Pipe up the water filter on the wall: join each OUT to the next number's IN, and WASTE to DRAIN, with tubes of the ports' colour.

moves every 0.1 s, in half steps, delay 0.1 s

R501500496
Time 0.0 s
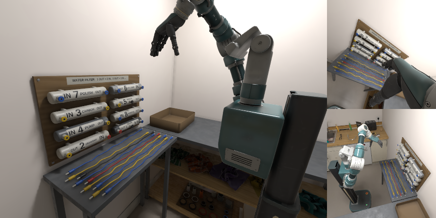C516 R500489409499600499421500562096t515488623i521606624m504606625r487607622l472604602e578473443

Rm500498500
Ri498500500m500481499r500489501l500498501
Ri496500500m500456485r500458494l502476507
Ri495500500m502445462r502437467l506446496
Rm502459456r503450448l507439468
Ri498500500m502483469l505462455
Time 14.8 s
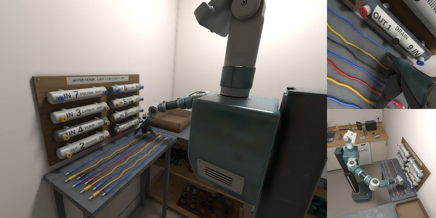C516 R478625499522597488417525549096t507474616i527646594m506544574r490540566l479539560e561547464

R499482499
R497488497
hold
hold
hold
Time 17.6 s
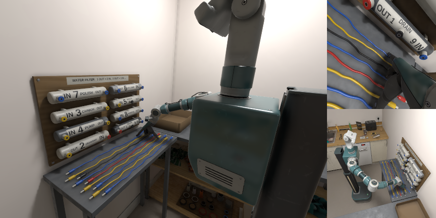C516 R482628497522597488417525550096t507474616i527646594m506544574r490540566l479539560e564547465

R501482496
R499484499
hold
hold
hold
R501482496503498500500t509519509i492475523
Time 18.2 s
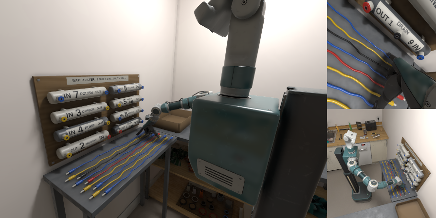C516 R482626497523597488417525550096t507474616i527646594m506544574r490540566l479539560e565546465

R500466497507496502500t508525508i488449531e510480502
R499460501514492503500i490453525
R500468506521490505500t502512501i496471509
R500476514527490508500t501510500i500485502
R500480523531488509500t500513500i500486500
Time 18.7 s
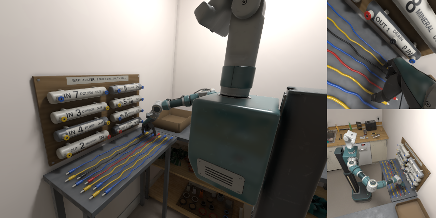C516 R482619498521598499414519548056t515499624i515596625m506544574r490540566l479539560e569542465

R498482527534488509500t500514500i500486500
R499484528534488509500t500514500i500488500
R499486528535488511500t500511500i500488500
R498486530537488509500t500509500i500488500
R498486530537488509500t500508500i500490500
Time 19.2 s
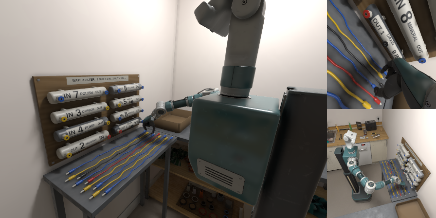C516 R482614508512595530409498541026t515518624i515575625m506544574r490540566l479539560e574542465

R499486534535488508500t500508500i500496500
R499488537535488508500t500503500i500497500
R498488538534488509500t500503500
R497492534530490508500t501505499i501493499l500500499
R495498530525490506500t500501500i500499500l500499500
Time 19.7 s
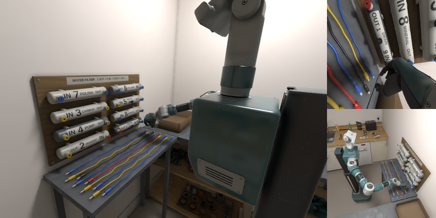C516 R481611519500580559406480527013t515527624i515566625m506543574r490540566l479539560e578546465

R491510520520492506500t501506499i501494499l500500499
R490518510514496506500t500499501i499503501l500500501
R493514501508498503500e490514498
hold
hold
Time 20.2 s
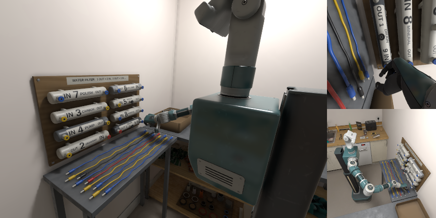C516 R479613524493570571405473518009t515530625i515564626m506544574r490540566l478539560e577552464

hold
R501498499
hold
R500498500
hold
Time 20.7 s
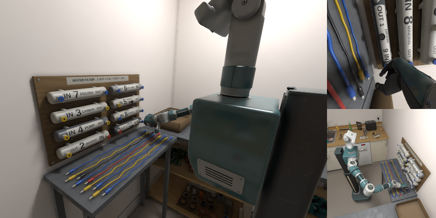C516 R479613524493570571405473517011t515529625i515565626m506544574r490540566l478539560e577552464

hold
R500496497
hold
hold
R496512501501500501500
R490526504503498503500
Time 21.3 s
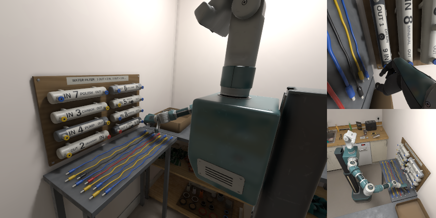C516 R478613525493570571405473517011t515529625i515565626m506544574r490540566l478539560e577552464

R483536508503496503500
R480540508504496504500
R480538508503496503500
R480532508
R483518508
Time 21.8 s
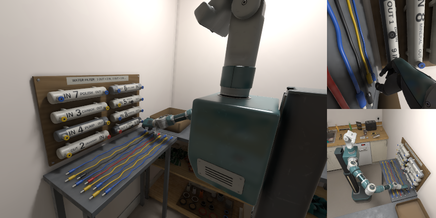C516 R474622527490568573406470514011t515529625i515565626m506544574r490540566l478539560e572560462

R487514504
R494504500500502500500
R500500497499506499500
R503500494499510496500t501499500
R504500493499512493500
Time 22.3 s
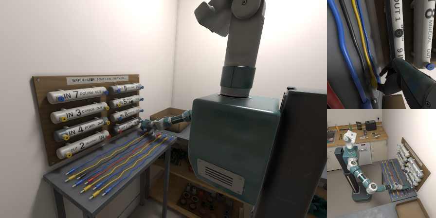C516 R472626529491568573406471516010t514530625i515565626m506544574r490540566l478539560e567562462

R506500492496514490500t502498500
R507498493495518489500t502497500
R509500492493522487500e472480502
R507500490495524486500t502497500e465482501
R507500490493524484500
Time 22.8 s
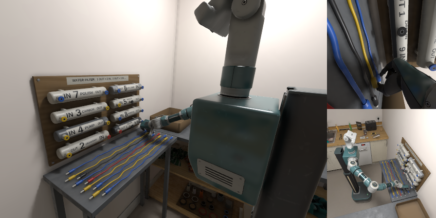C516 R474626528508571570407480531011t514529624i515566626m506544574r490540566l478539560e562558462

R509502492493524484500i500499499
R510502490493522487500
R509500492495520489500
R507500493496518490500t502498501
R504500496497514491500
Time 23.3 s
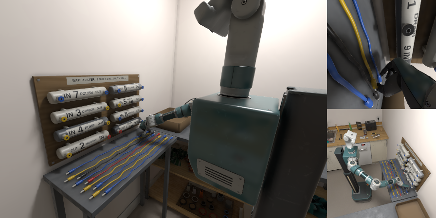C516 R477627526532573560415495552011t515528624i515565625m506544574r490540566l478539560e553556462

R504498496499510493500
R503498494499508496500
hold
R501500499t502500501
R501500499500500500500
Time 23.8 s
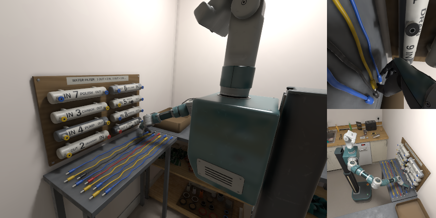C516 R478627525540572557419499558012t515527624i515565625m506544574r490540566l478539560e551556461

hold
Rt502500500
hold
hold
R499500499500510500500t501504499
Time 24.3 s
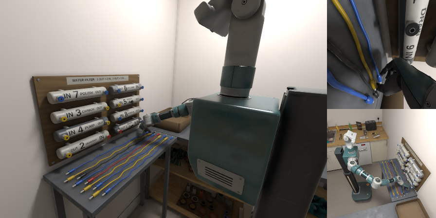C516 R478627525540572556419500558012t515528625i515565625m506544574r490540566l478539560e550556461

R497500497500518500500t500507500i500497501
R496500499501522501500
R499498499501520501500t500505500i500495500
R500498497500512500500t501506500i501493500
Rt501506500i501493500
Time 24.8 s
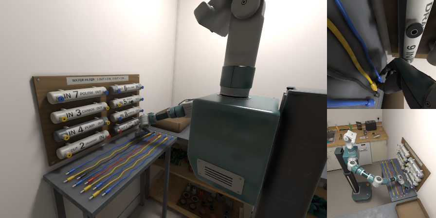C516 R477627525547572550428499569004t514534625i515562626m506544574r490540566l478539560e544558459

Rt501503499i501496499
R501500499t501508497i502490496m500500498r500500499l501500498
Rt502514494i503485493m500500497r500500497l501500497
Rt502516494i503483494m500500497
R501496496t502517494m500500497r500500497l501500497
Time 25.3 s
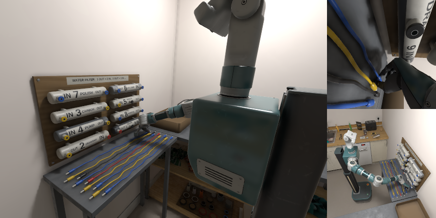C516 R477627525548572549429499571001t515536625i516560626m506544572r490540565l479539558e544558458

R501492496m500500497r500500497
Rt501513496i502486495m500500497r500500497l500500498
Rt501509498i501491497m500500497r500500497l500500498
Rt501507498i501492497m500500497r500500497l500500498
Rm500500497r500501498l500501498
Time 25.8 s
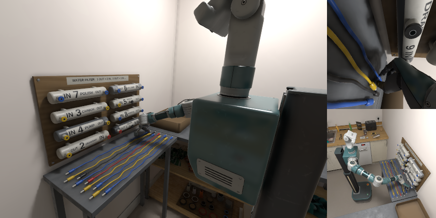C516 R478626525548572549429500571001t515536625i516559626m507544568r491540560l479539555e544558459

hold
Rm500501498l500501499
Rr499501499l500501499
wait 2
R501484496500498500500t502512496i502489497r500501500
R501470496499494499500t502514495i502487496r500502499
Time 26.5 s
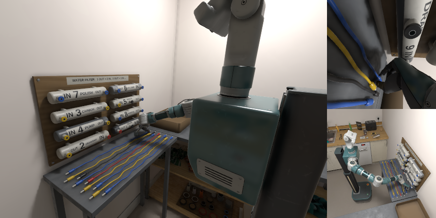C516 R477626525548572549429499570002t515535625i516559625m507545564r490541557l478541552e544558459

R501460496499488499500m500500499l500501499
R504460496497482497500i501486495e528472515
R507462493496474496500r500500499e538468516
R509460492496470496500
R512454489496466493500
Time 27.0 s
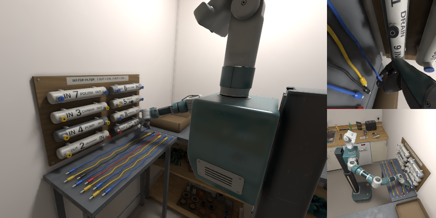C516 R478617525543572554420503560001t515536624i516560626m507545563r490543556l478542551e551551462

R514448486497464491500
R516444482497464491500
R516442482497464491500t502514495i503485494
R514442483497464489500t502517494i503482493
R513446488497464489500t502514495i503485494m500500499
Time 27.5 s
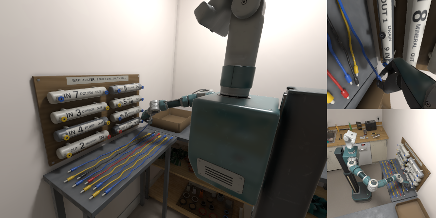C516 R481602521527571564405512528001t515536624i516559625m507545563r490543556l478542551e569541465

R509452489497464491500t501513496i502487496
R507454490497464491500
R506458492496464490500
R503460492496462490500i502486495
R502460493499462490500e510478499
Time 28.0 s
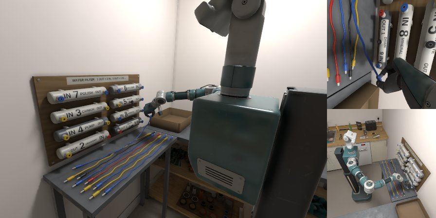C516 R483591520513571569402520498001t515537624i516560626m507545562r490543556l478542551e576536465

R501460496499464490500
R500460497497464491500
R501462496497462491500
R500458497497462491500
R499456496499462490500
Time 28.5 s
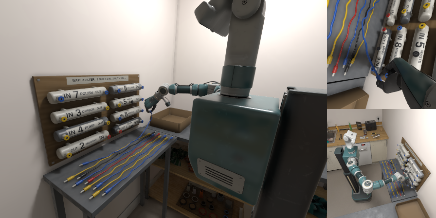C516 R482581519495573568411528465001t515536624i516560626m507545562r490543556l478542551e579532465

R497454497500462492500
R499454499500462494500
R497452500500462494500
R496454501500462494500
R494458503500466494500
